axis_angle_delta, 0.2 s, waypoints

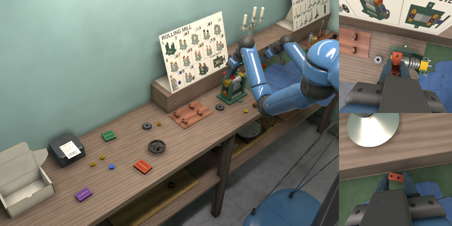R 687 -363 61, 56 0 -83, 0 -100 0, 40. L 609 28 173, 30 0 -96, 0 -100 -1, 23. Base. Camera -321 1221 1224, 57 -48 -67, -64 -77 1

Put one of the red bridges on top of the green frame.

right position: 0.0 0.0 0.0
left position: 0.0 0.1 -0.3; rotation: -0.56 -0.83 -0.03 0.5; gripper: 0.0
base: 0.0 -0.1 0.0
